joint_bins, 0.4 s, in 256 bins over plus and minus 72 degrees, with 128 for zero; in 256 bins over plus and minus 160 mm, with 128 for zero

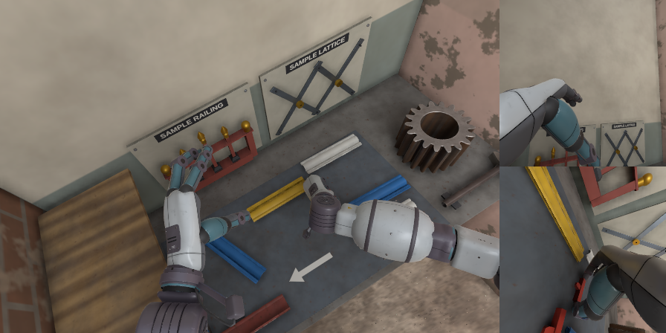R joints 52 28 -68 87 -2 -76 37, 743 -159 22, 14 -57 -81, 97 22 1, 37, tips 21 18 153, 21 96 155, 9 55 80. L joints 28 16 0 140 26 -67 40, 613 138 527, 62 -57 -54, -75 -23 -62, 119, tips 21 14 152, 30 -130 154, 6 -130 154. Torso joints 553. Camera 333 84 1017, 52 -1 -85, -28 -95 -16

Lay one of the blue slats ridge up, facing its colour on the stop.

128 128 128 128 128 128 128 110 128 122 128 128 135 128 128 127 136 128 128 128 128 128 128 128 255 128 128 128 128 128 128 128 128 128 128
